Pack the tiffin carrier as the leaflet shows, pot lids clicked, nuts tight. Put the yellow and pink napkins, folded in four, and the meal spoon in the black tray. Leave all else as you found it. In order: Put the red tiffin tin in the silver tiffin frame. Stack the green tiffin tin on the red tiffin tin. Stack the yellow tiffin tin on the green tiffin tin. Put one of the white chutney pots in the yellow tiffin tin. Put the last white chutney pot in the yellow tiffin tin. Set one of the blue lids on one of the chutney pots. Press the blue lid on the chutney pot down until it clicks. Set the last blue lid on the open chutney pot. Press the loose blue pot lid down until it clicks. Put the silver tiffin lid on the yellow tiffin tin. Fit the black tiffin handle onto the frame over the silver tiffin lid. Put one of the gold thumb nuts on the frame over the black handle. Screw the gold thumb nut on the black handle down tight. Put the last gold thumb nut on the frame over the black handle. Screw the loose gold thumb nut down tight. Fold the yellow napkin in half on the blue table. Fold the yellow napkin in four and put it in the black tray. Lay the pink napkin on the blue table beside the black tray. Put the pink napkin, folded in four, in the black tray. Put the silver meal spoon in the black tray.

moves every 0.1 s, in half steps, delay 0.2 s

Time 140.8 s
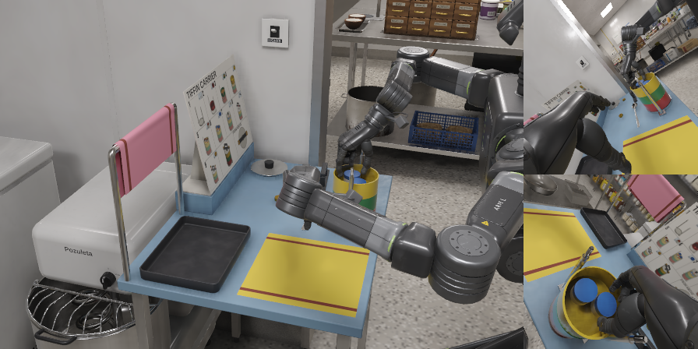C527 R560667590500600500402500480032t515515624i515579626m506544574r490540566l479539560e613616670 L525651520506586550490550414096t515512623i521394624m504394625r487393622l472396602e579628432

hold
Rt500505500i500494499
hold
Ri500494500
Rt501500500i500499500
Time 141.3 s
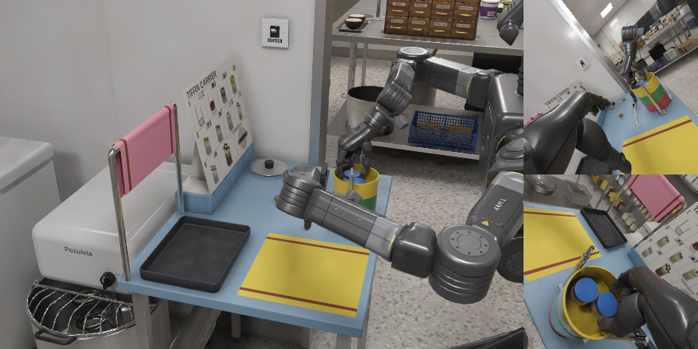C527 R560667590500600500402500480027t515518624i515575625m506544574r490540566l479539560e613616670 L525651520506586550490550414096t515512623i521394624m504394625r487393622l472396602e579628432

Rt501504500i501495500m500500499r500500499l500500499
Rt501508499i501492499m500500497r500500497l500500497
Rl501500497
Rt500510498i500491498m500500497r500500497
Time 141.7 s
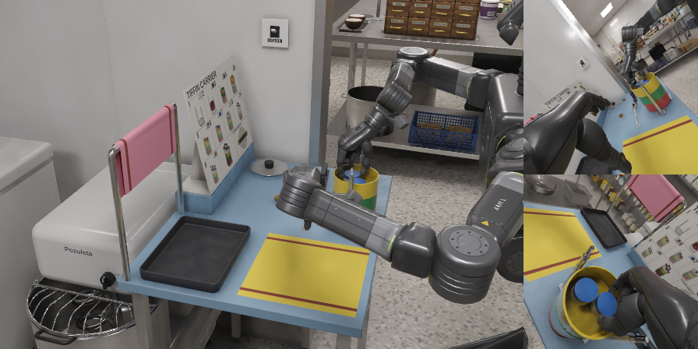C527 R560667590500600500402500480026t515518624i515574626m506544573r490540565l479539559e613616670 L525651520506586550490550414096t515512623i521394624m504394625r487393622l472396602e579628432

Ri501491498m500500497r500500497l501501497
Rm500500497
Rt500509499m500500497r500500497l500500498
Rm500500497r500500497l500500498
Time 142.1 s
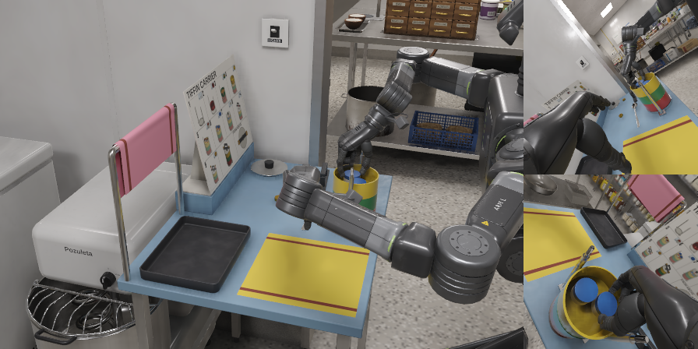C527 R560667590500600500402500480025t515519624i515574625m506544569r490540561l479540555e613616670 L525651520506586550490550414096t515512623i521394624m504394625r487393622l472396602e579628432

hold
R503496501m500500497r500501498l500501498
R503494501
R503490501
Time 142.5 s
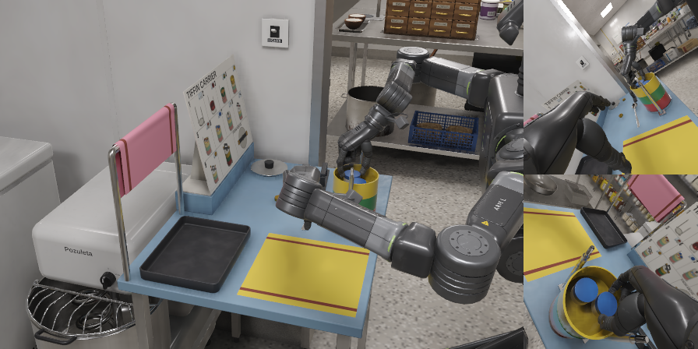C527 R560667590500600500402500480025t515519624i515573625m506544566r491540558l479540553e613616670 L525651520506586550490550414096t515512623i521394624m504394625r487393622l472396602e579628432

R503488501t501510499m500501498r499501499l500501499
R501490502
R503492501
R503492501r500501499l500501499
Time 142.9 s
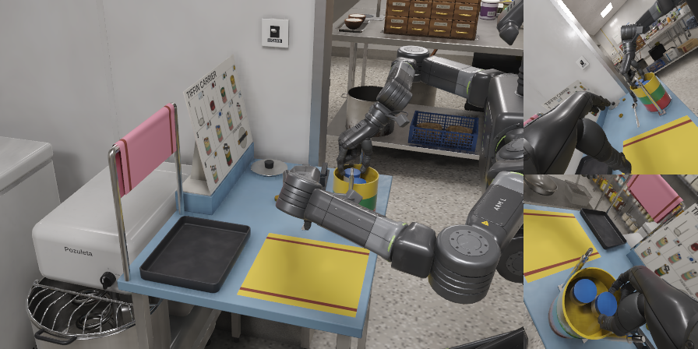C527 R560665590500600500402500480025t515519625i515573625m506545563r490541557l478541552e613615670 L525651520506586550490550414096t515512623i521394624m504394625r487393622l472396602e579628432

R503492501
hold
hold
hold
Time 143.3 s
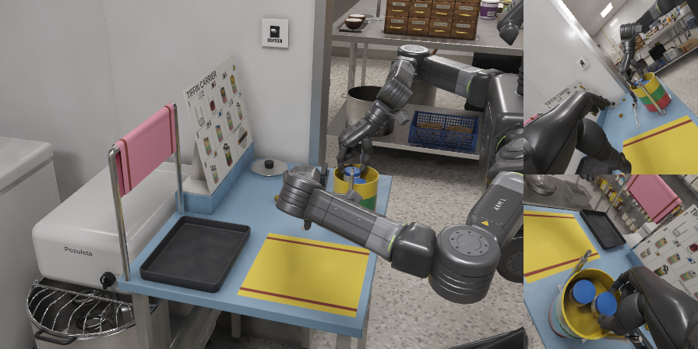C527 R560664590500600500402500480025t515519625i515573625m506545563r490542556l478542551e613614670 L525651520506586550490550414096t515512623i521394624m504394625r487393622l472396602e579628432

R503500501
R503502501
R503504501
R503504501
R503506501
R503506501
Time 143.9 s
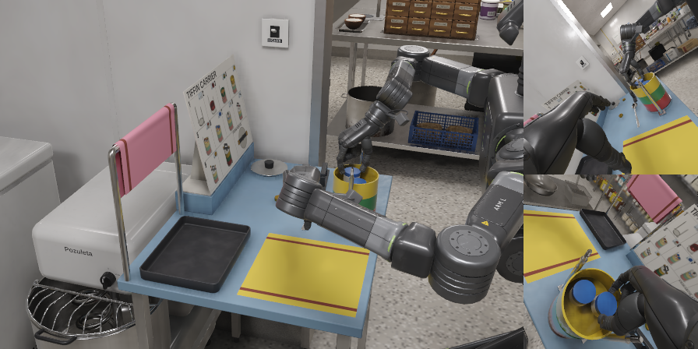C527 R560665590500600500402500480025t515519625i515573625m506545563r490542556l478542551e613615670 L525651520506586550490550414096t515512623i521394624m504394625r487393622l472396602e579628432

R503504503
R503504503
hold
R503500501
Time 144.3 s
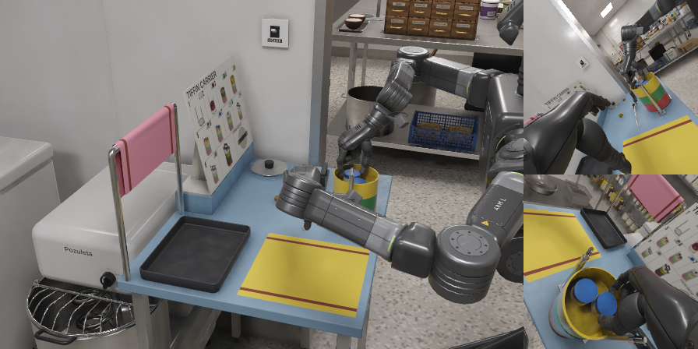C527 R560667590500600500402500480025t515519625i515573625m506545563r490542556l478542551e613616670 L525651520506586550490550414096t515512623i521394624m504394625r487393622l472396602e579628432

hold
hold
R501500502t501505499i500496499
Rt500499500i500499500
Ri500501500
